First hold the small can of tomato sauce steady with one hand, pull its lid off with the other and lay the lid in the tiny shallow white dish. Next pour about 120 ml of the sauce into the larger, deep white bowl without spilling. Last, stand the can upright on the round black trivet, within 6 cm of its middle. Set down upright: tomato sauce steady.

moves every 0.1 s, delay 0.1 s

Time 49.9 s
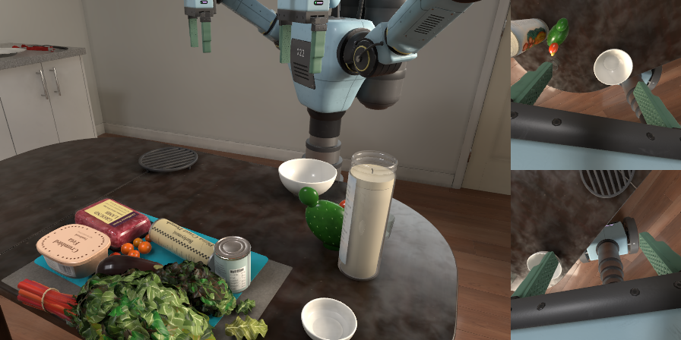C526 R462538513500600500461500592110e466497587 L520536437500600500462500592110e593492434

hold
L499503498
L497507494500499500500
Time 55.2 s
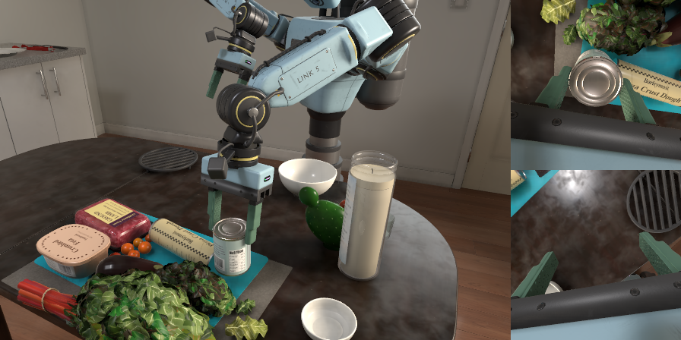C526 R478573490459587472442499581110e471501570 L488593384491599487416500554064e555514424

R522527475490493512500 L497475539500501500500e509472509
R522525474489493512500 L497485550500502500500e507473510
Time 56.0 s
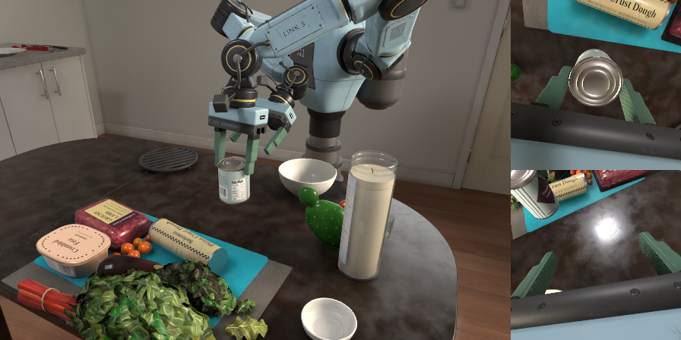C526 R496591467444557440427500568110e481520547 L487585425491599486417501556064e559499430

R509500480494497506500e496551497 L505495549501501500500e499497502
R503497487496499503500e498532500 L506494542e498495504
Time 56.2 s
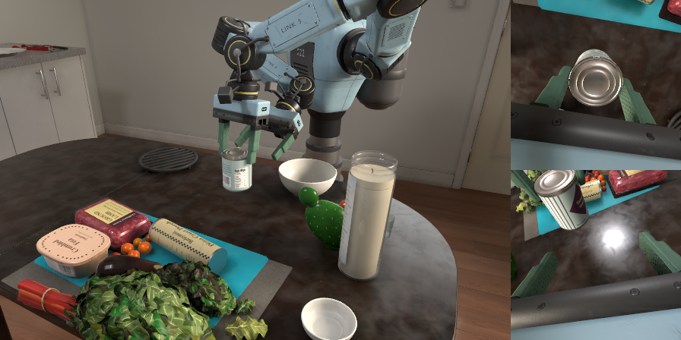C526 R499592461443550435425500566110e480533545 L489584437491599486418500557064e559498430

R500498494e499515501 L506495530e499499501
R499500499499500501500 L504496518e501504497
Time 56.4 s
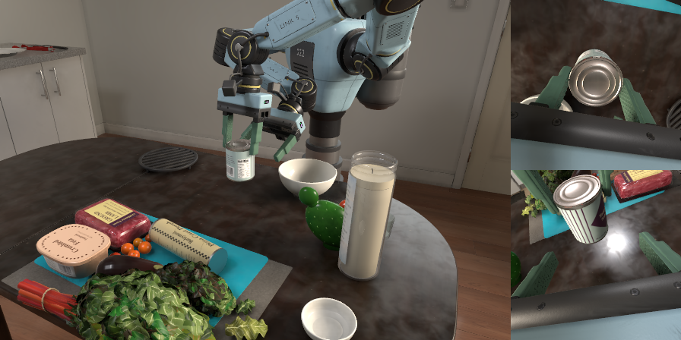C526 R500591458442548433424500566110e480541545 L490583445491599486418500557064e559497431

L502498507e501505497
L501499502
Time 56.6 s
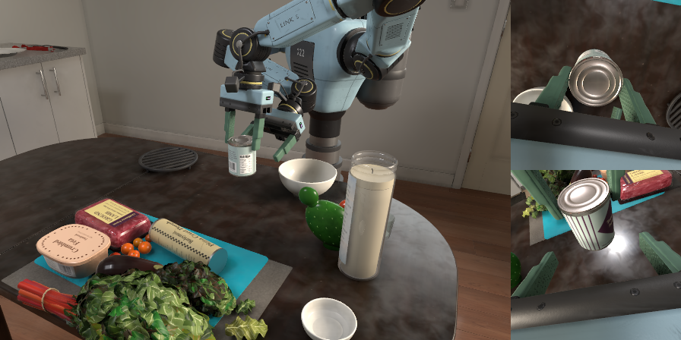C526 R499591458442547433425500566110e480542545 L491582448491599487418500557064e559498431

hold
hold
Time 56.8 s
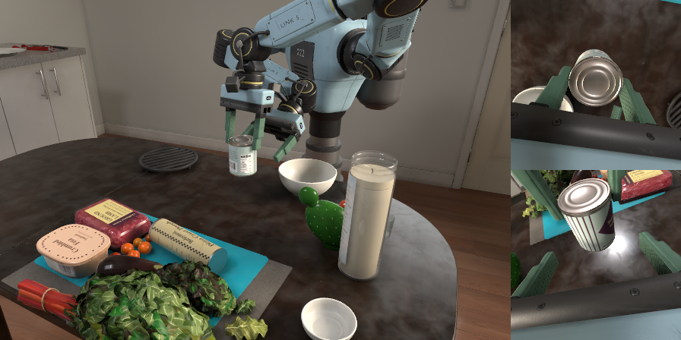C526 R500591458442547433425500566110e480542545 L491582448491599487418500557064e559498430

R497500497500500500497
R494500493500500500489
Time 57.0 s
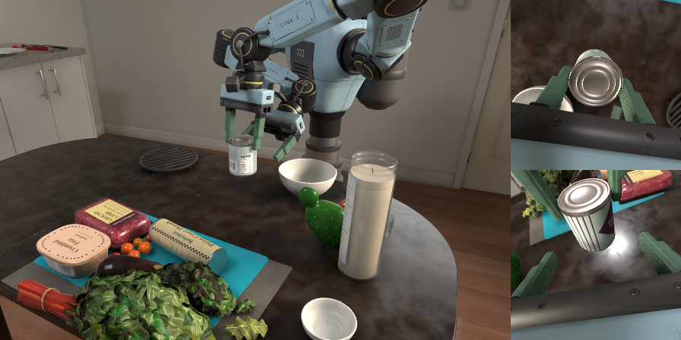C526 R499591458442547433424500566110e480542545 L491582448491599487418500557064e559498430

R489501488
R486501483501500500492e501510500
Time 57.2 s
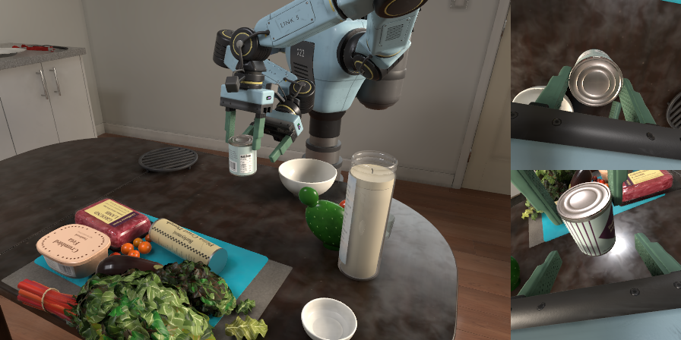C526 R498591456442547433425500566099e480542545 L491582448491599487418500557064e559498430

R485501481e500516502
R485502482500499500497e501515500
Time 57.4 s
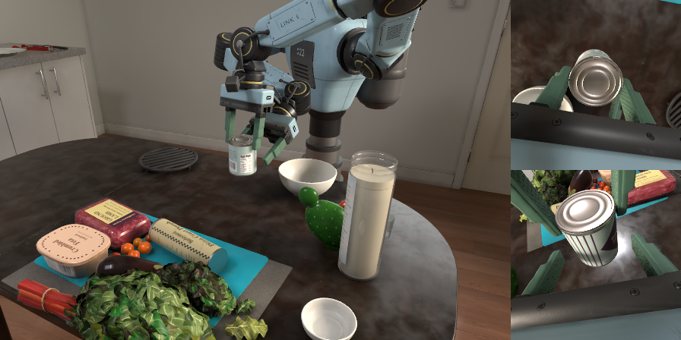C526 R493591451442547434425500566091e481546545 L491582448491599487418500557064e559498430

R488502487e500513501 L500500500
R493500492e501509500
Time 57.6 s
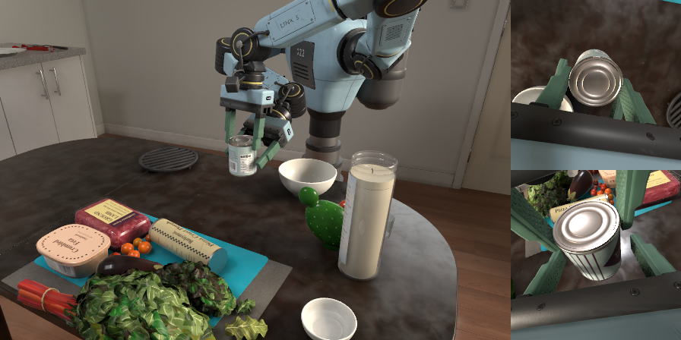C526 R491592448442547433424500565088e481547545 L491582448491599487418500557064e559498430

R497499496e501505500
hold
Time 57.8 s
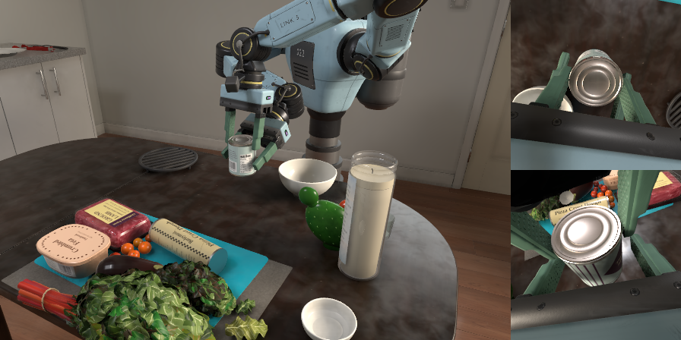C526 R489591447442547433424500565088e481550545 L491582448491599487418500557064e559498430

R500500500
R500500501500500500460
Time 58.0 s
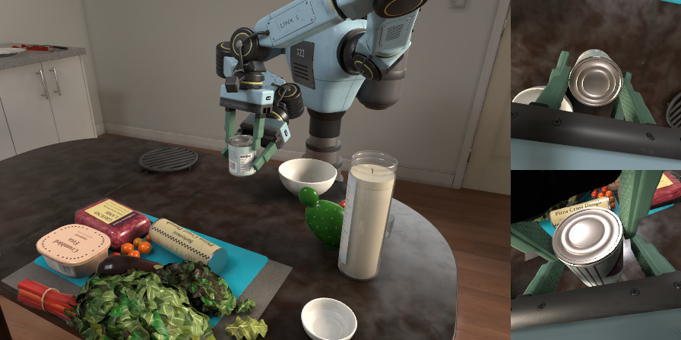C526 R489591447442547433424500565088e481550545 L491582448491599487418500557064e559498430

R500500501500500500460
R500500500500500500460
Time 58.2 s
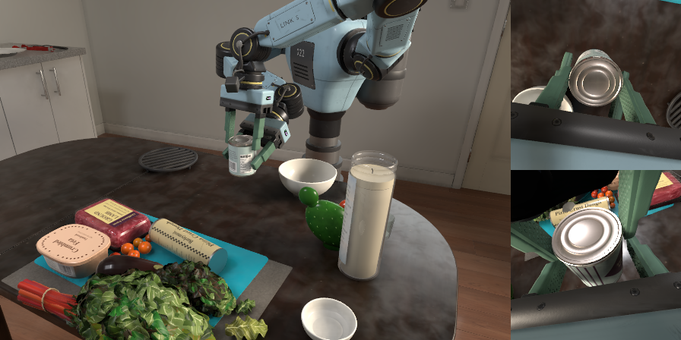C526 R489591447442547433424500565071e481550545 L491582448491599487418500557064e559498430

R500500500500500500460
R500500500500500500490
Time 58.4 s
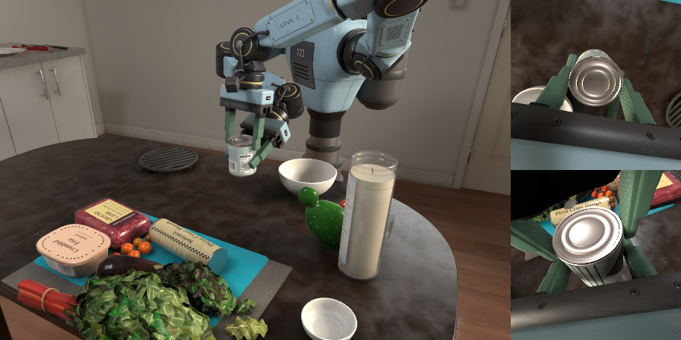C526 R490591447443547433424500565064e481550545 L491582448491599487418500557064e559498430

R499500500500501500490
R499500500500501500490
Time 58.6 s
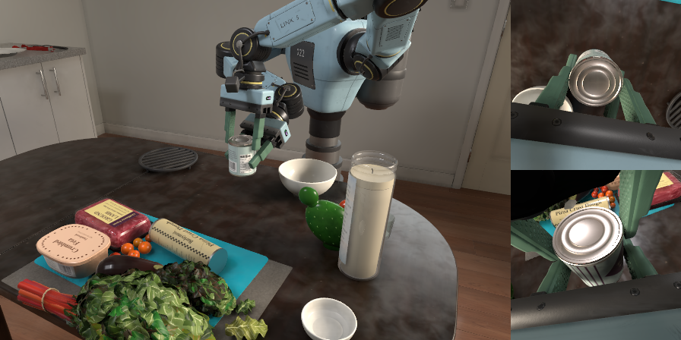C526 R489591447442547433424500565064e481550545 L491582448491599487418500557064e559498430

R500500500500500500500
L500500500500500500510
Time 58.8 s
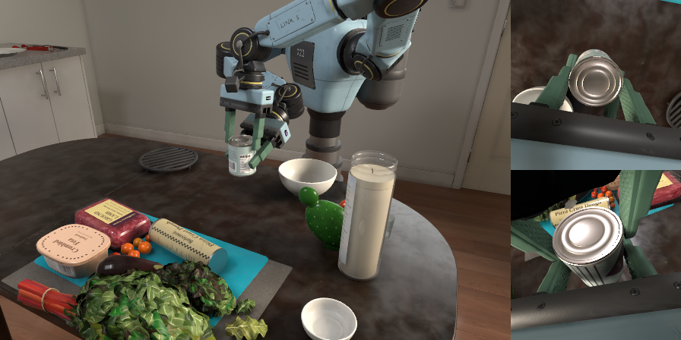C526 R489591447442547433424500565064e481550545 L491582448491599487418500557064e559498430

hold
hold
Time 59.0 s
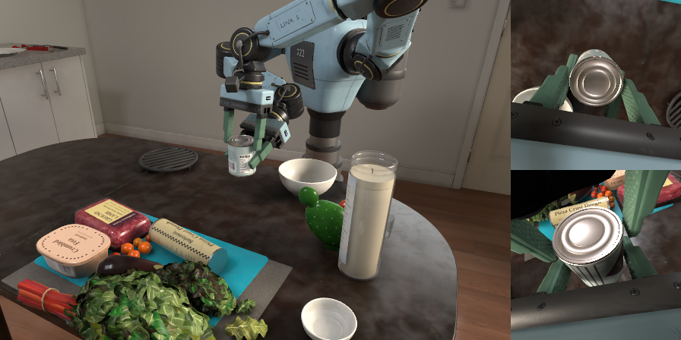C526 R489592447442547433424500565064e481550545 L491582448491599487418500557074e559498430

hold
hold
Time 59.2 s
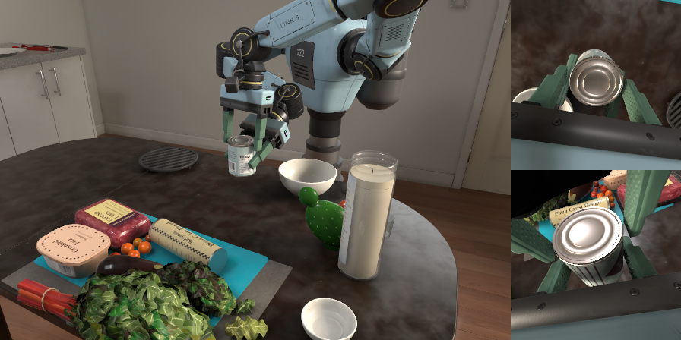C526 R489592447442547433424500565064e481550545 L491582448491599487418500557074e559498430

hold
hold
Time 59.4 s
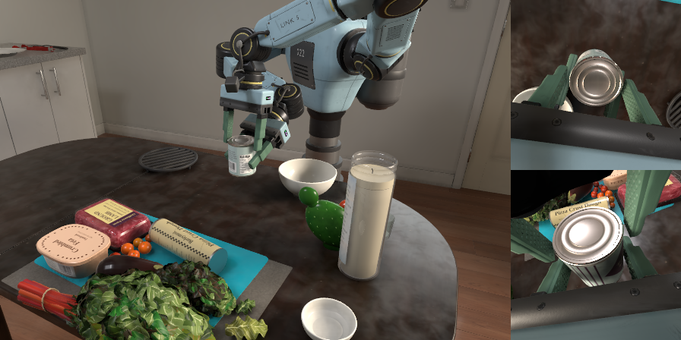C526 R489592447442547433424500565064e481550545 L491582448491599487418500557074e559498430

L500499501501500498500
L500497501503500496500
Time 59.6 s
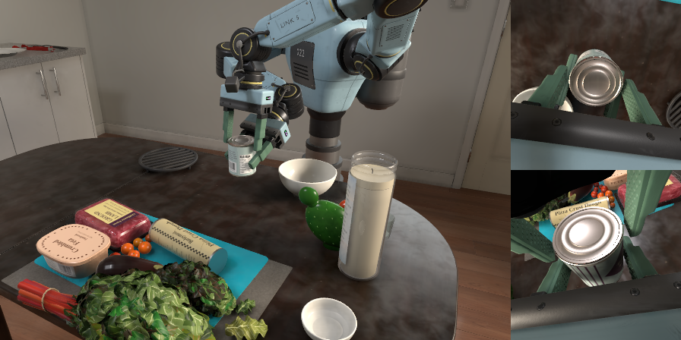C526 R489592447442547433424500565064e481550545 L491582448491599487418500557074e559498430

L500495500505500494500
L500494499506500492500
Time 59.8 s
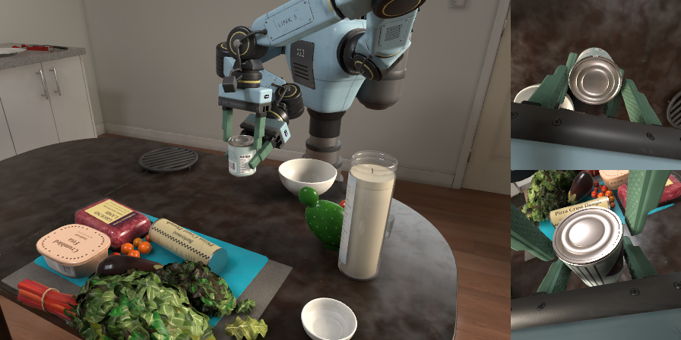C526 R489592447442547433424500565064e481550545 L491581448495599490418502557074e558499430

L500495500505500493500
L500496501504500496500
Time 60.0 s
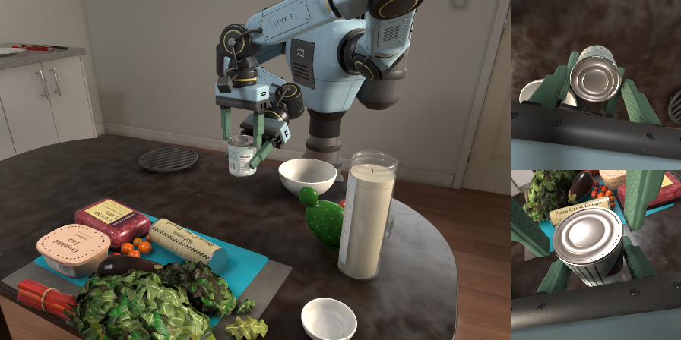C526 R489592447442547433424500565064e481550545 L491579448502600495418504558074e556499431

L500498500502500498500
hold
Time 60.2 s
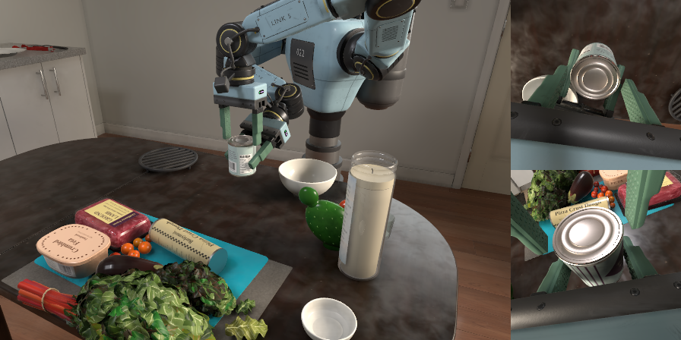C526 R489592447442547433424500565064e481550545 L491579448503600497418504558074e556499431

L500500500
hold
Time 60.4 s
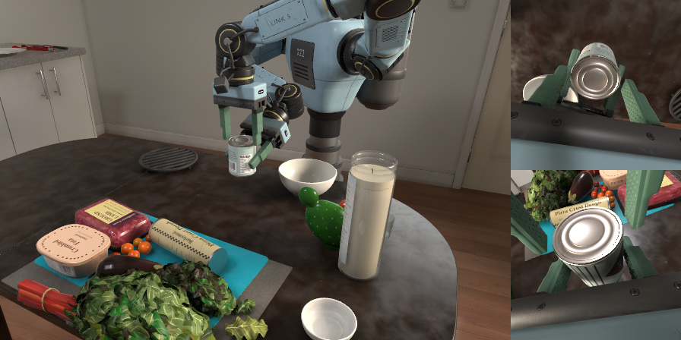C526 R489592447442547433424500565064e481550545 L491579448504600497419505558074e556499431

L500500500500500500478
L500500500
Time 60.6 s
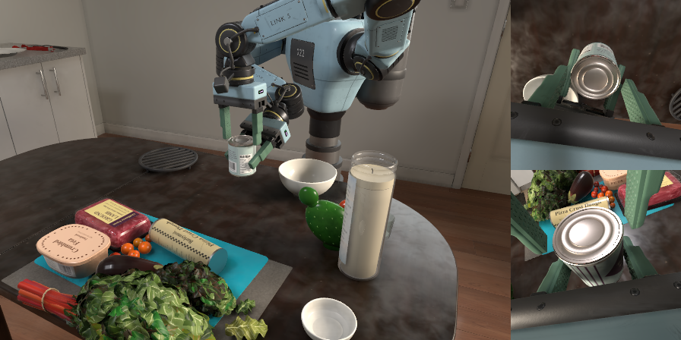C526 R489592447442547433424500565064e481550545 L491579448504600497418505558069e556499431

hold
hold
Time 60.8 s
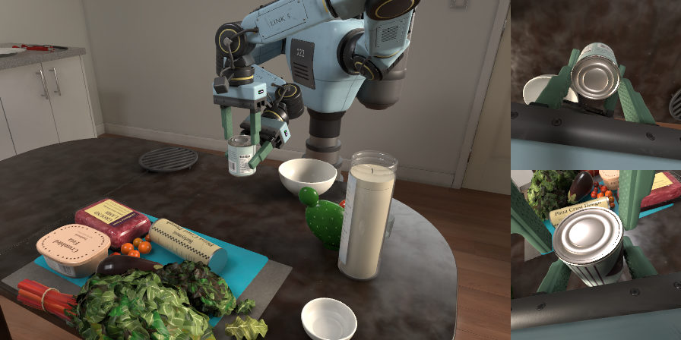C526 R489592447442547434425500566064e481550545 L491579448504600497418505558064e556499431

hold
R500500500
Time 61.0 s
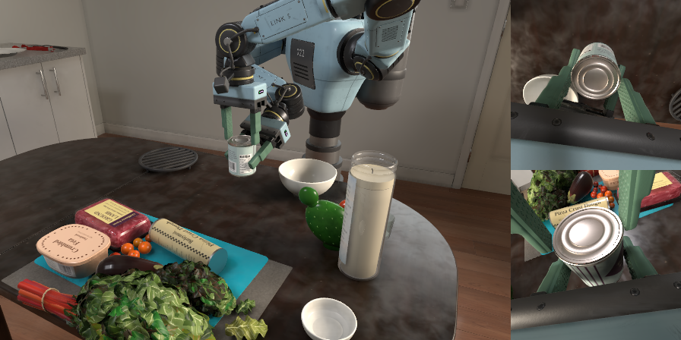C526 R489592447442547434425500566064e481550545 L491579448504600497418505557064e556499431

L500500500500500500500
L500499500
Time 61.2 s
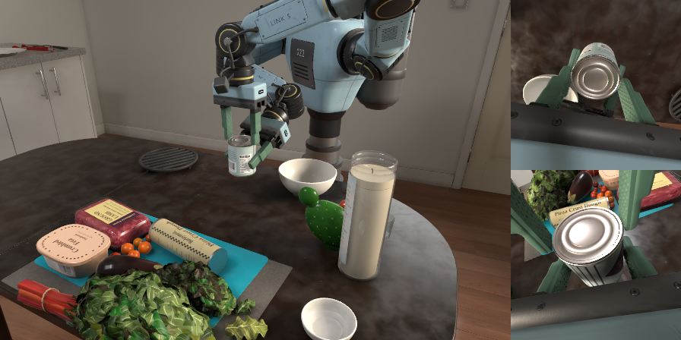C526 R489592447442547433424500566064e481550545 L491579448504600497418505557064e556499431

L500498500
L500496500
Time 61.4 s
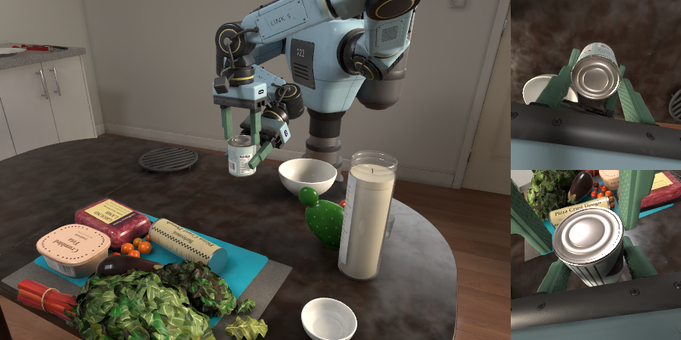C526 R489592447442547433424500565064e481550545 L491579448504600497418505557064e556499431

L500496500
L500495500
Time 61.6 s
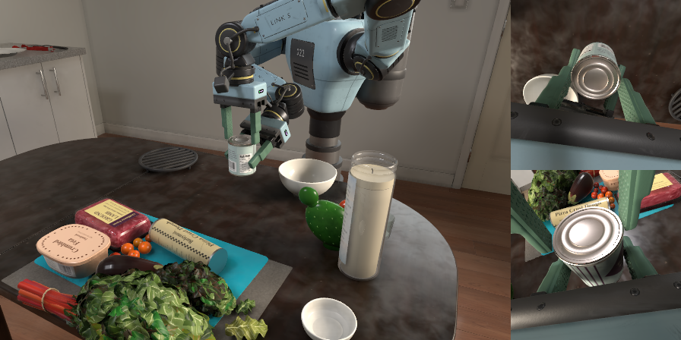C526 R489591447442547433424500565064e481550545 L491578448504600497418505557064e556499431

L500494500
L500492500
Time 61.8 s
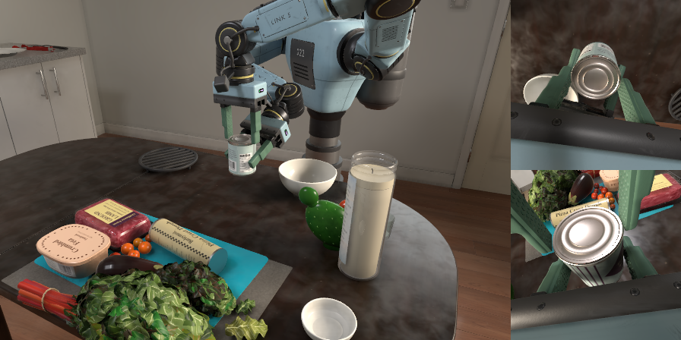C526 R489591447442547433424500565064e481550545 L491578448504600497418505557064e556499431

L500490500
L501491498
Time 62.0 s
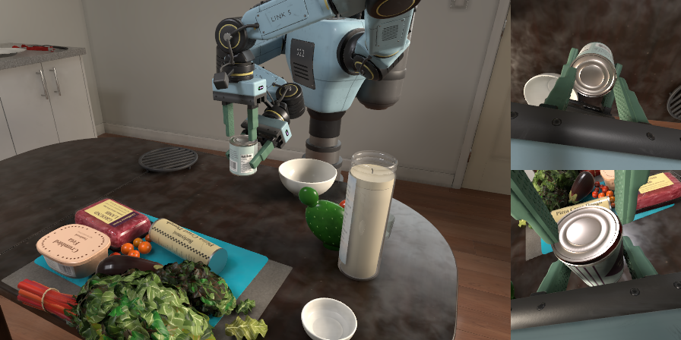C526 R490592447442547433424499565064e481550545 L491576448504600497418505557052e556499431

L499494498
L499497499
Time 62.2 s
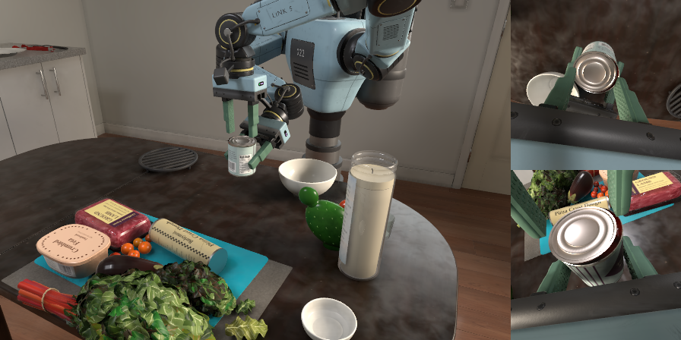C526 R489592447442547433424500565064e481550545 L491574448504600497418505557052e557498431

hold
hold
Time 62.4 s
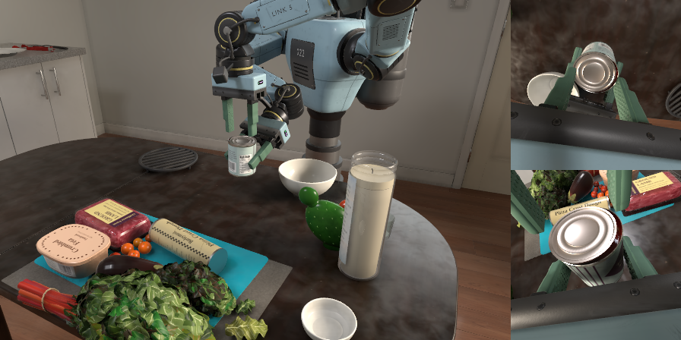C526 R489592447442547433424500565064e481550545 L491574448504600497418505557052e557498431

R500500500 L500500500500500500522
hold
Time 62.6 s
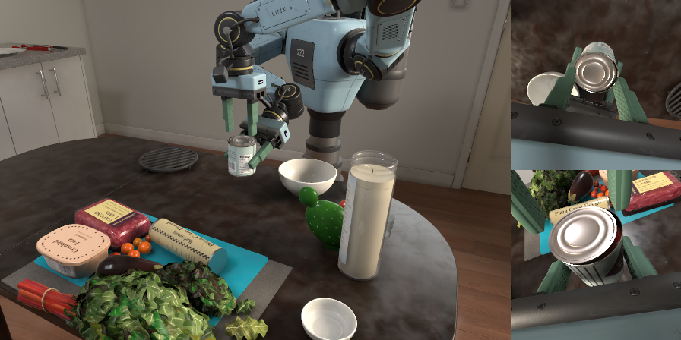C526 R489592447442547433424500565064e481550545 L491574448504600497418505557060e557498431

hold
hold
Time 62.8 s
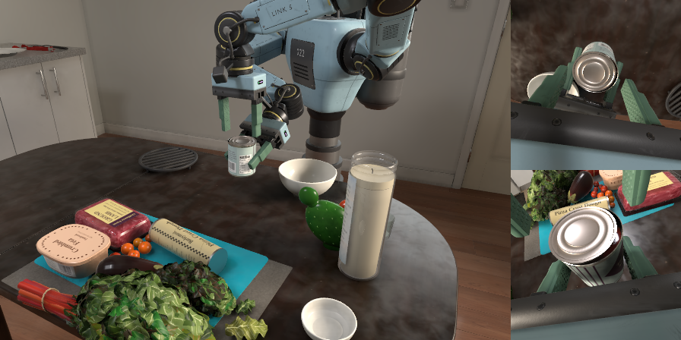C526 R489592447442547433424500565064e481550545 L491574448504600497418505557074e557498431

hold
L501501500501500501500
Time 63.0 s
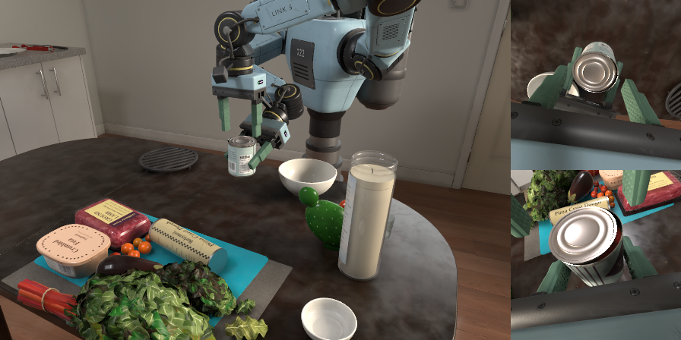C526 R489592447442547433424500565064e481550545 L491574448504600497418505557074e557498431

L501502500502500503500
L502505500503500505500
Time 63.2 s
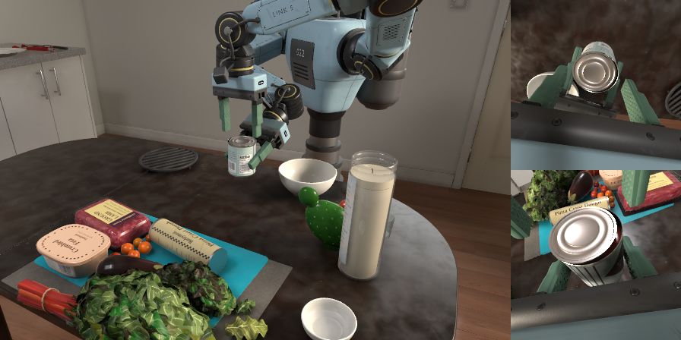C526 R489592447442547433424500565064e481550545 L491574448503600498418503557074e558498431

L502507500504499506500
L502508500503499505500
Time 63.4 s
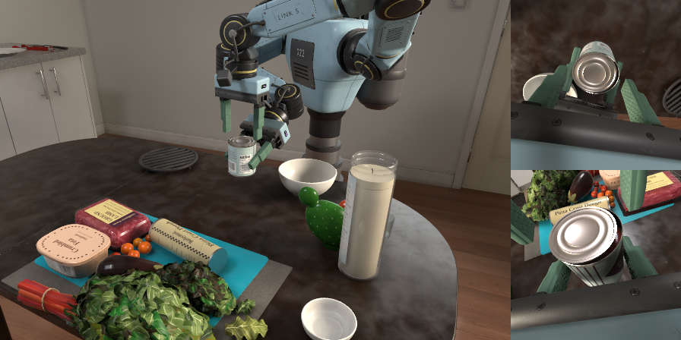C526 R489592447442547433424500565064e481550545 L491576448498600502418497557074e561500428

L501509500
L500507500
